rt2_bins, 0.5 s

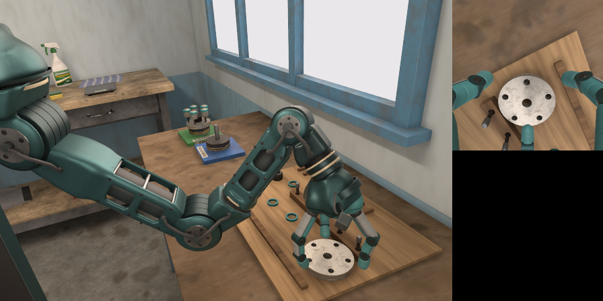R 549 -191 66, -4 -8 -100, -61 79 -4, 96, tips 0 -57 153, 49 28 153, -49 28 152. Base. Camera 286 -580 498, 20 88 -43, 96 -27 -10

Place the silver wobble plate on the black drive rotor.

0 138 147 123 144 122 164 70 128 128 128 128 128 128 128 128 128 128 128 128
